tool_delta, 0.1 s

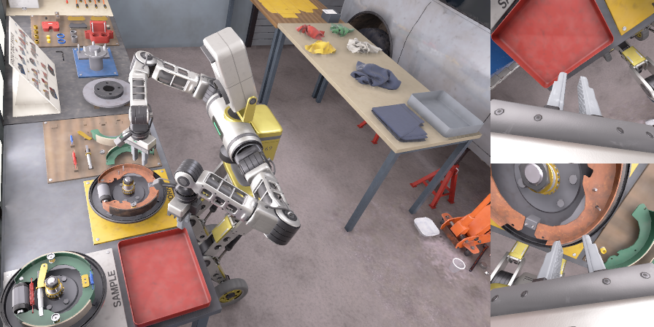R -211 1017 1026, 0 100 0, -89 0 46, 32. L -17 930 699, 0 100 0, 46 0 89, 19. Base. Camera 1165, 13 68 72, 98 -18 0

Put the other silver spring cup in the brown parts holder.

R543473491500500533500 L500500500500500500500 B500500500
